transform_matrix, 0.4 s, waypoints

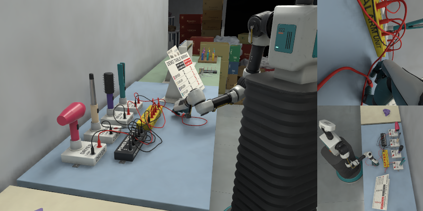R 250 -454 801, -49 -40 -78, 63 -78 1, 14, tips 18 27 106, 18 68 108, 6 44 74, -10 40 66, -21 39 60. Base. Camera 1016 750 1379, -43 -84 -34, -89 45 0
matrix: 0.607 0.628 -0.487 0.250 0.483 -0.778 -0.401 -0.454 -0.631 0.008 -0.776 0.801; gripper: 0.014; thumb: 0.018 0.027 0.106; index: 0.018 0.068 0.108; middle: 0.006 0.044 0.074; ring: -0.010 0.040 0.066; little: -0.021 0.039 0.060
base: 0.000 0.000 0.000

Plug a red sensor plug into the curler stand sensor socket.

matrix: 0.605 0.632 -0.484 0.250 0.492 -0.775 -0.397 -0.455 -0.626 0.002 -0.780 0.800; gripper: 0.010; thumb: 0.017 0.032 0.106; index: 0.017 0.063 0.108; little: -0.021 0.039 0.059
